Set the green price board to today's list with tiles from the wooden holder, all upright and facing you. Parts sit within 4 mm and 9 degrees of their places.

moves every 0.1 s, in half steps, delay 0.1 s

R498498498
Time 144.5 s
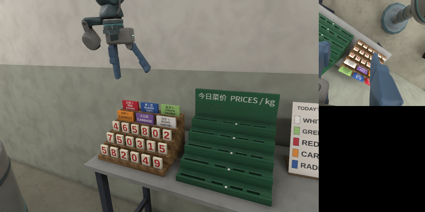C521 R464539425500600500401500514090e400427372

B501497499
B503490495
B506479489
R502498498 B508467484
B511457479
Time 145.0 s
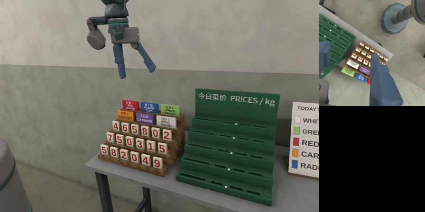C521 R470538424500600500401500515090e404428372

B513448475
B515441471
B516435468
B516432466
B517430465
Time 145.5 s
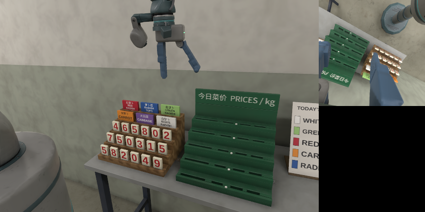C521 R508539416499600500403500525090e435428371

B517430465
B517432466
B515436468
B514441471
B513449475
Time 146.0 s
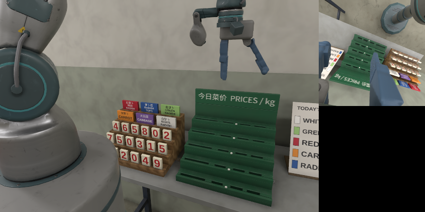C521 R555539400499600500407499537090e479427363

B511458479
B508468484
B505479490
B503490495
hold
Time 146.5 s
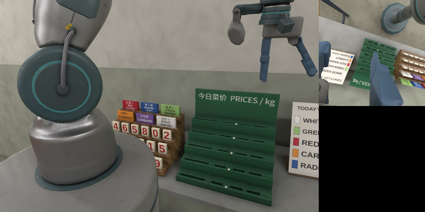C521 R572539392499600500409499542090e494427359

hold
hold
hold
hold
hold
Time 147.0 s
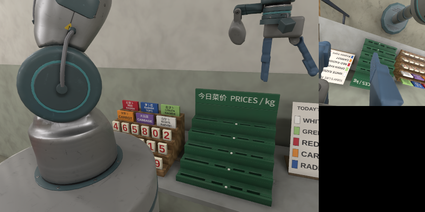C521 R573539392499600500409499542090e496427359

hold
E501500
E516498
E544496
E573493
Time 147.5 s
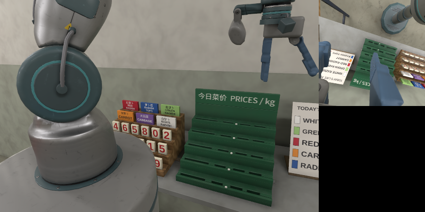C521 R572539392499600500409499542090e496427359

E589492
E581493
E555495
hold
hold
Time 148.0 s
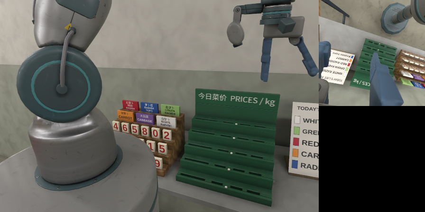C521 R572539392499600500409499542090e496427359

hold
hold
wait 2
R481496517500490500460
R465496538500480500460
R441496565501466497460
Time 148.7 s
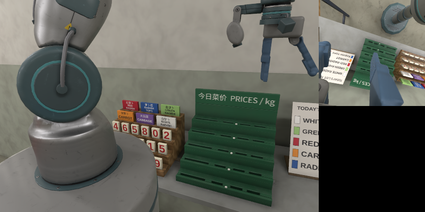C521 R571538394499600500407499538082e494427360

R427494583501456497460
R416494595501450498470
R413494599502448498500
R412496600502448498500
R413494599502448498500
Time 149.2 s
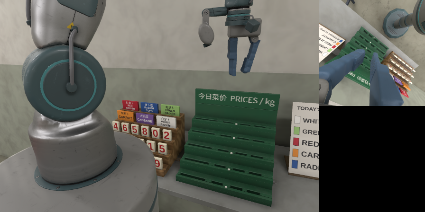C521 R554538414501600500400501504019e487425365

R412494599502448500500
R412494600502446500500
R411494602502446499500
R412494601503446499500
R412494600503448499500
